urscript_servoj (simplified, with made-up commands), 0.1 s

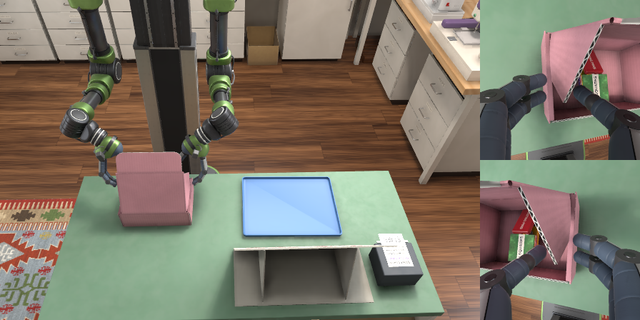R joints 5 -12 113 59 -84 73, 479 -86 985, 46 25 -85, 14 -97 -21, 31, tips 0 -25 146, 12 24 146, -12 24 147. L joints 3 -11 115 55 -85 75, 481 142 984, 46 -26 -85, -15 -96 22, 31, tips 0 25 145, 12 -24 147, -12 -24 147. Torso joints 750. Base. Camera 1308 270 1971, -68 4 -74, 4 100 1
right: servoj([0.0798, -0.2016, 1.9734, 1.0236, -1.4708, 1.2719])
right: rq_move(192)
right: set_thumb([0.000, -0.025, 0.146])
right: set_index([0.012, 0.024, 0.146])
right: set_middle([-0.012, 0.024, 0.147])
left: servoj([0.0456, -0.1889, 2.0016, 0.9610, -1.4882, 1.3039])
left: rq_move(191)
left: set_thumb([0.000, 0.025, 0.145])
left: set_index([0.012, -0.024, 0.147])
left: set_middle([-0.012, -0.024, 0.147])
set_torso([0.750])
set_base([0.000, 0.000, 0.0000])

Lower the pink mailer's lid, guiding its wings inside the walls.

right: servoj([0.0855, -0.1614, 1.9911, 1.0418, -1.4958, 1.2710])
left: servoj([0.0434, -0.1545, 2.0246, 0.9747, -1.4975, 1.3092])
left: rq_move(190)
left: set_thumb([0.000, 0.025, 0.146])
